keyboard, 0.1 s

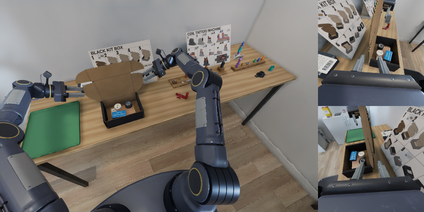R -82 544 661, -85 50 -16, -19 0 98, 40. L -426 546 531, 74 51 44, 51 0 -86, 39. Base. Camera 746, 0 78 62, 100 0 0

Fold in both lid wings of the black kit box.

R> a11 r1 s3 L> d10 w6
